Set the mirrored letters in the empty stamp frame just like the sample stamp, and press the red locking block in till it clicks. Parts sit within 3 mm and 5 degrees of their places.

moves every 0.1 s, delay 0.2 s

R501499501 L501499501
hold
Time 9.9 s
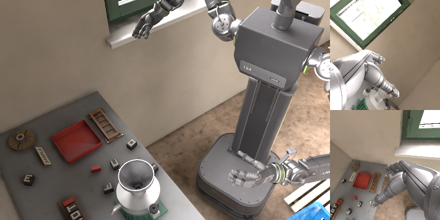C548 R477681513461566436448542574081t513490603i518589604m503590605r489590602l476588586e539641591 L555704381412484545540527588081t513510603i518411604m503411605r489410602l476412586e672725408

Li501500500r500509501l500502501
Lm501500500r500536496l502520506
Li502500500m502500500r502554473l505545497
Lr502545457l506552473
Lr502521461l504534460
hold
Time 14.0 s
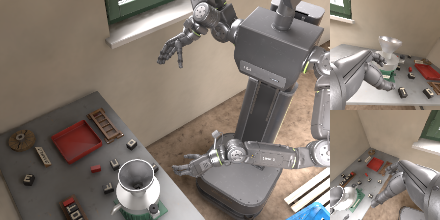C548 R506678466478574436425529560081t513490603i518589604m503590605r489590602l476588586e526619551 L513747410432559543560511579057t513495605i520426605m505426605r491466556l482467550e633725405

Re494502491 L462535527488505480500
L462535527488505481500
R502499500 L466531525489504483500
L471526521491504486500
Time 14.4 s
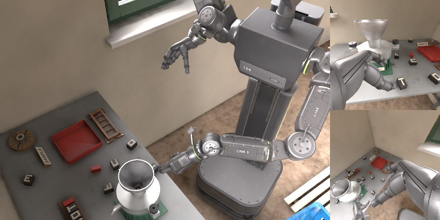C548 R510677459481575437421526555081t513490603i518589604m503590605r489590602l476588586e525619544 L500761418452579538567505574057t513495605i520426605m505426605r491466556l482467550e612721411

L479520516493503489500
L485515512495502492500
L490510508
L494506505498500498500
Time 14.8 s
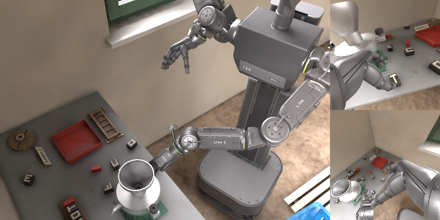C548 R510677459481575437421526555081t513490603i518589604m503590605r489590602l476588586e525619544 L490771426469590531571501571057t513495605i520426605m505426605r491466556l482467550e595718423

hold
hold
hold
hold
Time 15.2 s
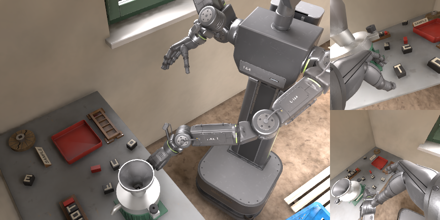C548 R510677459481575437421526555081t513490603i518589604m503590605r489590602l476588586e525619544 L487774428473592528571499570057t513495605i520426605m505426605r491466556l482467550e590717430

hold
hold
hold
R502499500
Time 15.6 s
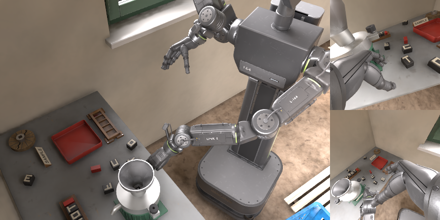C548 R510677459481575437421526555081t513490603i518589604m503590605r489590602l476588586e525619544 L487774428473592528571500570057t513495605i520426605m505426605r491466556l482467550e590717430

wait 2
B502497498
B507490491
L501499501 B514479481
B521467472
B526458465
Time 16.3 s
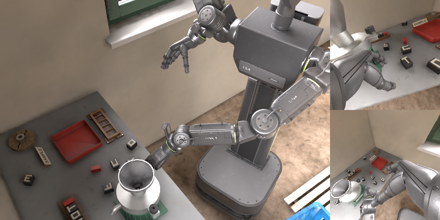C548 R508677460480575437421526556081t513490603i518589604m503590605r489590602l476588586e523619545 L485774429473592528572500569057t513495605i520426605m505426605r491466556l482467550e586717430

B530452460
B533448456
B533447455
B532449456
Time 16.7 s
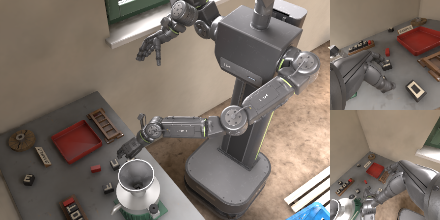C548 R482677472475575439427526563081t513490603i518589604m503590605r489590602l476588586e506619556 L456774444476592531579500562057t513495605i520426605m505426605r491466556l482467550e558717435

B529453460
B525460466
B519469474
B513480483
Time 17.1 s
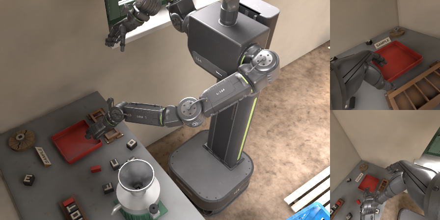C548 R451677494467575443436527572081t513490603i518589604m503590605r489590602l476588586e487619573 L422774469481592534586500551057t513495605i520426605m505426605r491466556l482467550e523717446

B506492492
hold
hold
hold
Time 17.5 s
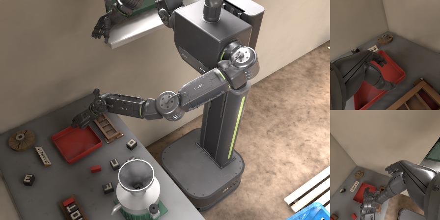C548 R439677504464575445440527576081t513490603i518589604m503590605r489590602l476588586e480618580 L408774481483592534589500546057t513495605i520426605m505426605r491466556l482467550e508717451

hold
hold
hold
hold
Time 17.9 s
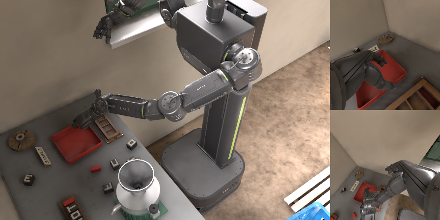C548 R441677503464575445440526576081t513490603i518589604m503590605r489590602l476588586e479619580 L410774480482592535589500546057t513495605i520426605m505426605r491466556l482467550e508717452

hold
hold
hold
hold
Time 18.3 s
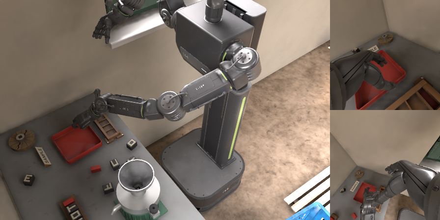C548 R440677503464575445440526576081t513490603i518589604m503590605r489590602l476588586e479619580 L409774480482592535589500546057t513495605i520426605m505426605r491466556l482467550e508717452

hold
L510499493500499500500
L520499485500498500500
L533499475500496500500
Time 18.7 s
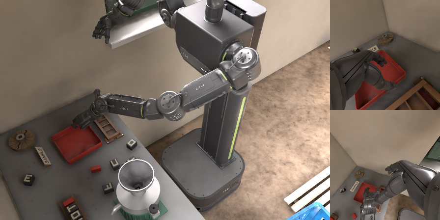C548 R440677503464575445440527576081t513490603i518589604m503590605r489590602l476588586e479619580 L409774481482592535589500546057t513495605i520426605m505426605r491466556l482467550e508717452

L543499467501494500500
L549499463501492501500e539510446
L551500461501492501500
L552500461500492500500
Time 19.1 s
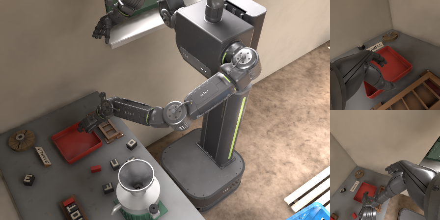C548 R440677503464575445440527576081t513490603i518589604m503590605r489590602l476588586e479619580 L418774474481592534587500550057t513495605i520426605m505426605r491466556l482467550e515720439

L552500461501492500500
L552500461501492500500e547503462
L551500460501492500500e548500465
L552500460500492500500e549497469
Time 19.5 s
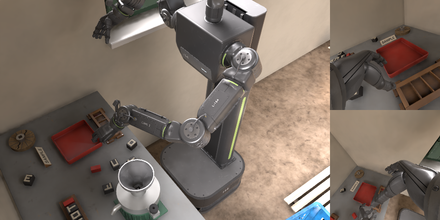C548 R440677503464575445440527576081t513490603i518589604m503590605r489590602l476588586e479619581 L435774460477592532581500558057t513495605i520426605m505426605r491466556l482467550e530723423

L551500461500492500500
L546499465500493500500
L539500471500494499500
L530500477500496499500
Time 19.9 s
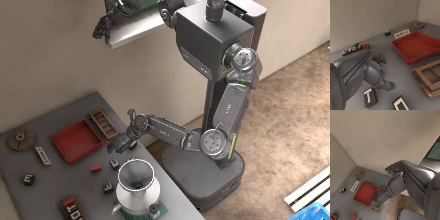C548 R440677503464575445440526576081t513490603i518589604m503590605r489590602l476588586e479619580 L452774447473591530575501566057t513495605i520426605m505426605r491466556l482467550e547723412

L522500483500497500500
L515500489
L510500493
hold
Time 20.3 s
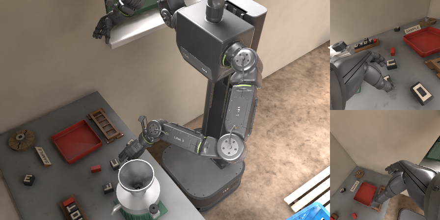C548 R440677503464575445440526576081t513490603i518589604m503590605r489590602l476588586e479619580 L463774438471591529571500570057t513495605i520426605m505426605r491466556l482467550e559722407

hold
hold
hold
hold
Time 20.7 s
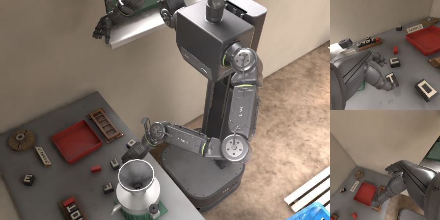C548 R440677503464575445440526576081t513490603i518589604m503590605r489590602l476588586e479619580 L465774436471591529571501570057t513495605i520426605m505426605r491466556l482467550e562722406

hold
hold
L500500501
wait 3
L501504501
L501509501
L501517501e497505503
L500522501t500498500i500502500m500503500
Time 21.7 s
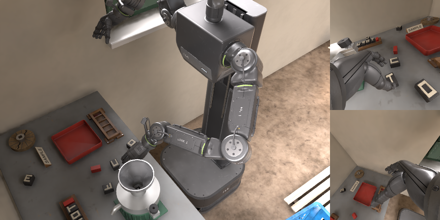C548 R440677503464575445440526576081t513490603i518589604m503590605r489590602l476588586e479619580 L465775436471591529571500570057t513495605i520426605m505426605r491466556l482467550e562722406

L501522501500501499500t500496500i500504500m500505500
L501518501t500496500i500504500m500505500
L501512501t500496500i500505500m500505500
L501507501t500496500i500505500m500505500
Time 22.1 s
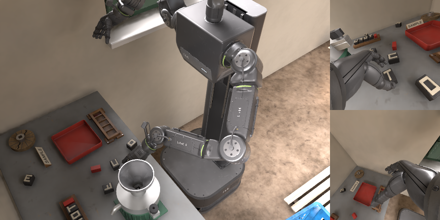C548 R440677503464575445440526576081t513490603i518589604m503590605r489590602l476588586e479619580 L465782436472591529571500570052t513493605i520429605m505429605r491466556l482467550e561724408

L500503500t500496500i500505500m500505500
Lt500496500i500505500m500505500
Lt500496500i500505500m500505500
Lt500496500i500505500m500505500
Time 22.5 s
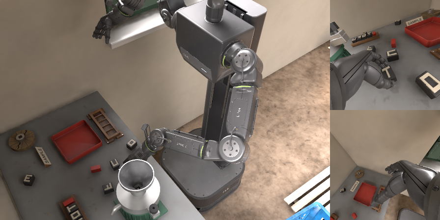C548 R440677503464575445440526576081t513490603i518589604m503590605r489590602l476588586e479619580 L465785436472592529572500570041t513489605i520434605m505435605r491466556l482467550e561725409

Lt500501500i500505500m501500500
Lt500494499i500503499m500502499r500500499
Lt500486498i500505499m500505499r500500497l501500498
Lt501479495i499507498m499508497
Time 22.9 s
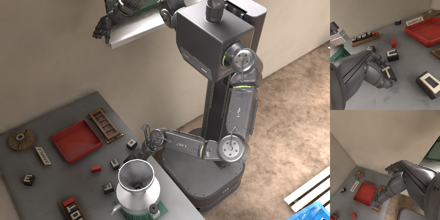C548 R440677503464575445440526576081t513490603i518589604m503590605r489590602l476588586e479619580 L465785436472592529572500570038t513489605i520439606m506438605r491466556l482467550e561725409

Lt501481496
Lt502481496i499510498m500510497r500500498l501500498
Lr500500498
Lr500500498l500500498
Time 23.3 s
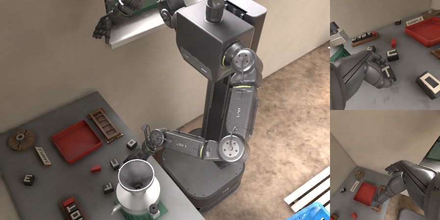C548 R440677503464575445440526576081t513490603i518589604m503590605r489590602l476588586e479619580 L465785436472592529572500570035t513485604i520438605m505438605r492466553l482467548e561725409

L501497501
L501493501r500500498l500500498
L498483504
L494472510500501501500
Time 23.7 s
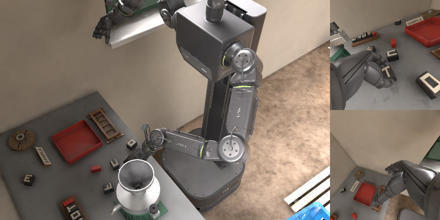C548 R440677503464575445440526576081t513490603i518589604m503590605r489590602l476588586e479619580 L465785436472592529572500570035t513486604i520438605m506438605r492466551l482467546e561725409

L486467522501502503500r500499498l500499499
L477470535501503504500e473498507
L469478546501503504500e463504515
L465487552501504504500e458509522
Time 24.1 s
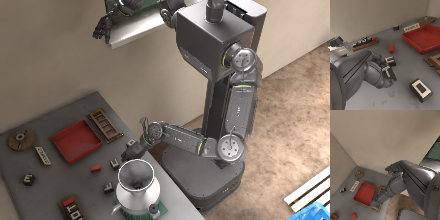C548 R440677503464575445440526576081t513490603i518589604m503590605r489590602l476588586e479619580 L462776440471591530572501569035t513486604i520438605m506438605r492466549l482466544e559724408

L464494555501504505500e458513528
L464497555501504505500r500499499l500499499e458513532
L464498555501504505500e459512536
L464499555501504505500e460510539
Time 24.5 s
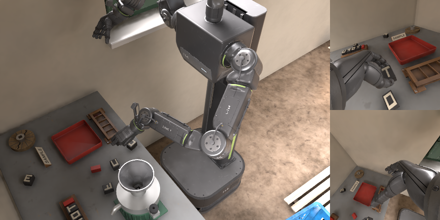C548 R440677503464575445440526576081t513490603i518589604m503590605r489590602l476588586e479619580 L450772458468589532575504566035t513486604i520438605m506438605r492465548l482466544e546726414

L464499555501503505500e462509541
L464500555501503505500e464506543
L465501554501503505500e466505546
L467504551501504505500e470503546
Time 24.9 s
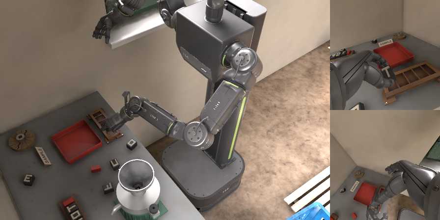C548 R440677503464575445440526576081t513490603i518589604m503590605r489590602l476588586e479619580 L437772477465587535578507562035t513486604i520438605m506438605r492464547l482465543e532730427

L473507543501503504500e477503541
L481510530501502503500e485503532
L490511517501501502500
L496510507
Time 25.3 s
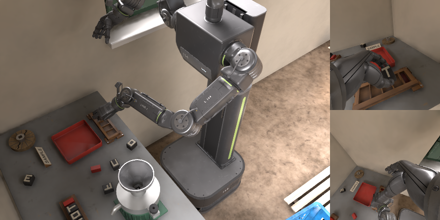C548 R440677503464575445440526576081t513490603i518589604m503590605r489590602l476588586e479619580 L426773493462585537580510559035t513486604i520438605m506438605r492464547l482465543e521731443

L500508502
hold
hold
L501500500
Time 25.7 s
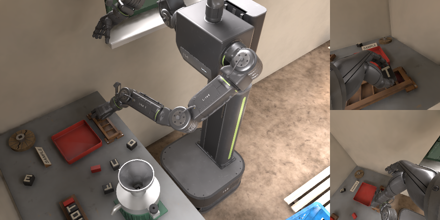C548 R440677503464575445440526576081t513490603i518589604m503590605r489590602l476588586e479619580 L424777496461584538580510559035t513486604i520438605m506438605r492464547l482465543e519732448

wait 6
L502499499
hold
hold
hold
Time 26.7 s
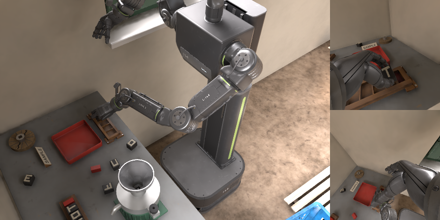C548 R440677503464575445440526576081t513490603i518589604m503590605r489590602l476588586e479619580 L424777496461584538580511559035t513486604i520438605m506438605r492464547l482465543e520733448

hold
L501501500499501500500
L501503500
L501504500
L502505500500501501500
L504504500
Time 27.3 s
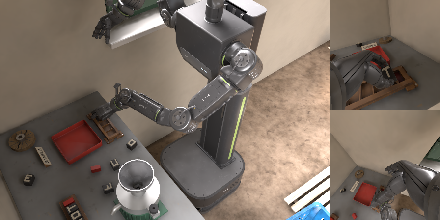C548 R440677503464575445440526576081t513490603i518589604m503590605r489590602l476588586e479619580 L424778496462584537581511558035t513486604i520438605m506438605r492464547l482465543e520733448

L505502501501500499500t503481496
L504501500503500496500
L502501498505500493500
L500501497505501492500
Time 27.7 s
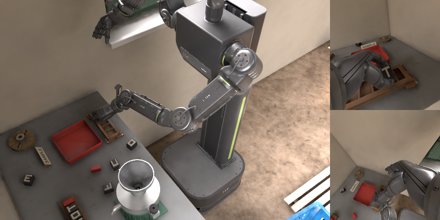C548 R440677503464575445440526576081t513490603i518589604m503590605r489590602l476588586e479619580 L424779496462584538581511558035t513486604i520438605m506438605r492464547l482465543e520733448

L500500497502501493500
L500499498497501494500
L500499500493500493500
L499500502492500493500
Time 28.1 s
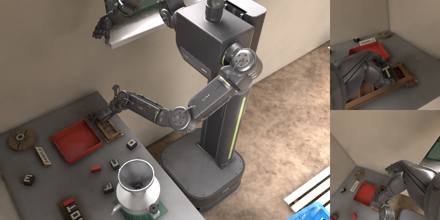C548 R440677503464575445440526576081t513490603i518589604m503590605r489590602l476588586e479619580 L424780496469585542582501558035t514486604i520438605m506438605r492464547l482465543e519732448

L499501503493500494500e488490511
L499503502495500497500t500481496i498511498
L500503501
L501503501
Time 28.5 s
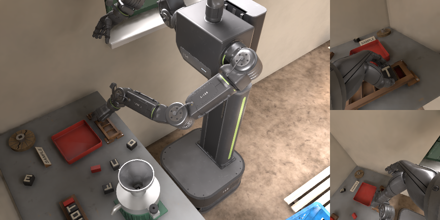C548 R440677503464575445440526576081t513490603i518589604m503590605r489590602l476588586e479619580 L424781496476590535582500557035t515486604i520438605m506438605r492464547l482465543e516729451

L501503501
hold
hold
hold
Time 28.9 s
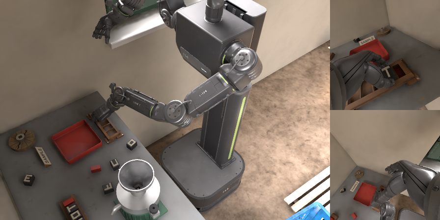C548 R440677503464575445440526576081t513490603i518589604m503590605r489590602l476588586e479619580 L424782496477591533582500557035t514486604i519438605m506438605r492464547l482465543e515728452

Lt500485497i500508498m499508498
L501498499t500494499i500503499m500503499
Lt500501500i500499500m500499500
L501497500t500501500
L502494500t500501500i500498500m500498500
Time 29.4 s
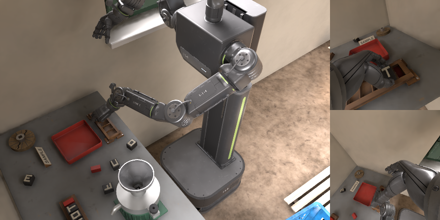C548 R440677503464575445440526576081t513490603i518589604m503590605r489590602l476588586e479619580 L424782497477591533582500557036t514486604i520438605m505438605r492464547l482465543e515729453

L503489499i500499500m500499500
L510481492500498500500t500503500i500497500m500497500
L519475484500497500500t500508500i500491500m500491500r500502502l500500501
L532477471500494500500i500490500m500490500r500501505l500502504e519499459
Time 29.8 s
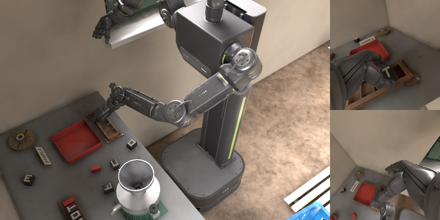C548 R440677503464575445440526576081t513490603i518589604m503590605r489590602l476588586e479619580 L424781496477591533582500557040t513488604i520436605m506436605r492464547l482465543e515728452

L543483461500492500500t499505500r500500504l500501503e528502452
L550491454500490500500r500500503l501502503e536504451
L553496452500490499500r500500502l501501503e541506454
L553500452500490499500l501501503e544505458
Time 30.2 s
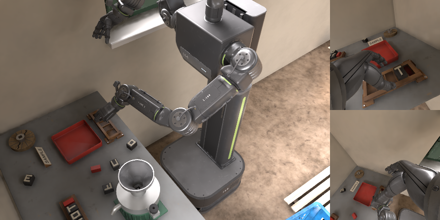C548 R440677503464575445440527576081t513490603i518589604m503590605r489590602l476588586e479619580 L432774488474591531578501562056t513495604i520427605m506427605r492466551l482466546e520728440

L552502453500490499500r500500502l500500502e546504461
L547503458500491499500e543501467
L541504464500492499500r500500502l500500501e538500474
L532503472500494499500
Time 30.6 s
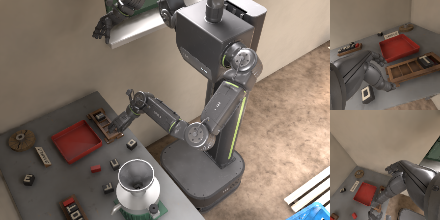C548 R440677503464575445440527576081t513490603i518589604m503590605r489590602l476588586e479619580 L450773472471591528570500571058t513496604i520426605m506426605r492466553l482468549e535730425

L524503479500495500500
L516502486
L510501491
hold
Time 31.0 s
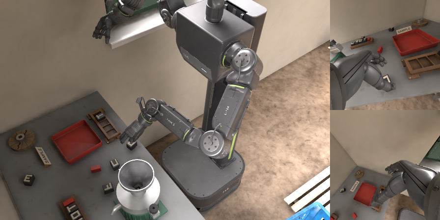C548 R440677503464575445440526576081t513490603i518589604m503590605r489590602l476588586e479619580 L461774461469592526564500577058t513496604i520426605m506426605r492466555l482468550e547730417

hold
hold
hold
hold
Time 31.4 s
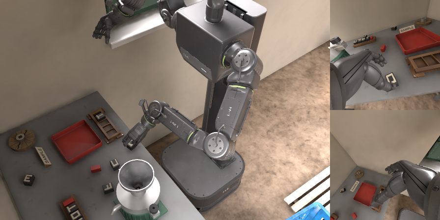C548 R440677503464575445440526576081t513490603i518589604m503590605r489590602l476588586e479619580 L464774459469592526563500577058t513496604i520426605m506426605r492466555l482468550e549730416

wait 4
L501504501
L501510501
L501518501
L501522500t500497500i500503500m500503500
L501522500t500495500i500505500m500505500e501505505
L501518500t500495500
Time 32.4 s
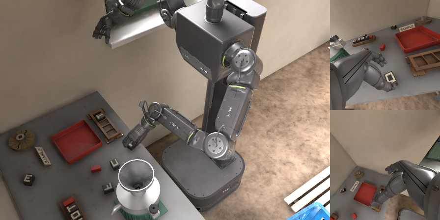C548 R440677503464575445440526576081t513490603i518589604m503590605r489590602l476588586e479619580 L464777459469592526563500577058t513496604i520426605m506426605r492466555l482468550e550731416

L501512500t500495500i500505500m500505500
L501507500t500495500i500505500m500505500
Lt500495500i500505500m500505500
Lt500496500i500505500m500505500
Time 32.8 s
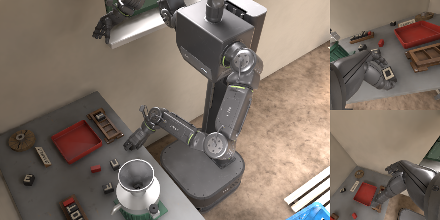C548 R440677503464575445440526576081t513490603i518589604m503590605r489590602l476588586e479619580 L464784459469592526563500577047t513491604i520431605m506431605r492466555l482468550e550733418

Lt500496500i500505500m500505500
Lt500499500i500505500m500505500
Lt500497500i500501500m500501500
Lt501489498i500503499m499503498r500500499l500499499
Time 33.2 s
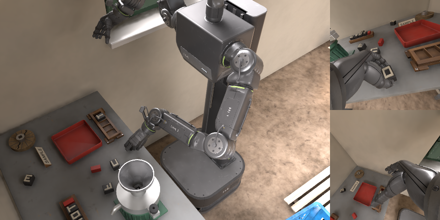C548 R440677503464575445440526576081t513490603i518589604m503590605r489590602l476588586e479619580 L464785459469592526563500577038t513487605i520437605m506437605r492466555l482468550e550733418

Lt501481497i499506499m499506498r500500497l501500498
Lt501481496i499508498m499508497
Lt501481496i499510498m500510498l501500498
Lt501482496i499511498r500500498l500500498
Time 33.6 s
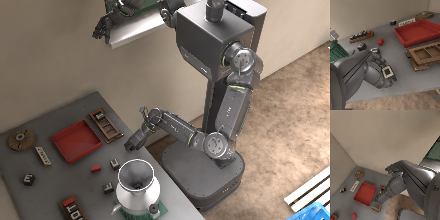C548 R440677503464575445440526576081t513490603i518589604m503590605r489590602l476588586e479619580 L464785459469592526563500577035t513485604i520437605m505437605r492466553l482467548e550733418

Lr500500498l500500498
Lr500500498l500500498
L501497500
L501493500r499500498l500499498
L498484503500501501500
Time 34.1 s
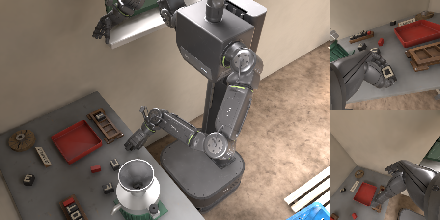C548 R440677503464575445440526576081t513490603i518589604m503590605r489590602l476588586e479619580 L464785459469592526563500577035t513485604i520438605m505438605r492466551l483467546e550733418

L493474507500503502500
L483468516500505504500r500499498l500499499
L472470526500507505500e472493508
L462477534501509506500e464495516
